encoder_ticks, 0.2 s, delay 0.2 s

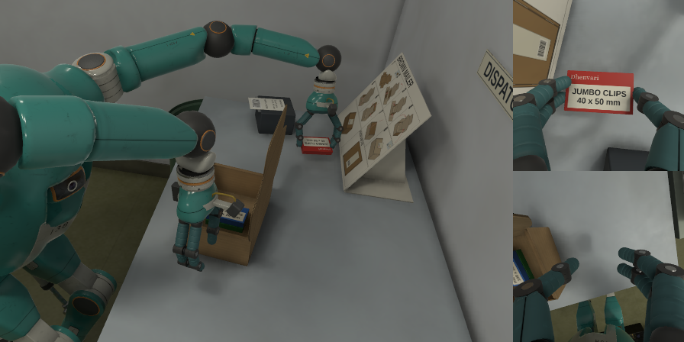R joints 167 60 -124 112 -59 65 -14, 480 -113 938, 13 -2 -99, -17 -99 0, 50, tips 0 -34 145, 12 33 146, -12 33 146. L joints 125 77 -105 48 -53 81 -164, 635 464 868, 10 -21 -97, -92 -40 0, 81, tips 0 53 145, 12 -43 146, -12 -49 146. Torso joints 338. Base. Camera 635 -673 1537, -12 81 -58, 97 22 12
3949,2727,642,3322,1374,2787,1890,50,0,-34,145,12,33,146,-12,33,146,3466,2929,848,2598,1448,2968,182,81,0,53,145,12,-43,146,-12,-49,146,338,0,0,2048

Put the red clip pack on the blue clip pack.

3950,2727,642,3322,1375,2787,1890,50,0,-34,145,12,33,146,-12,33,146,3475,2944,846,2631,1440,2960,208,66,0,43,145,12,-38,146,-12,-35,146,337,0,0,2048
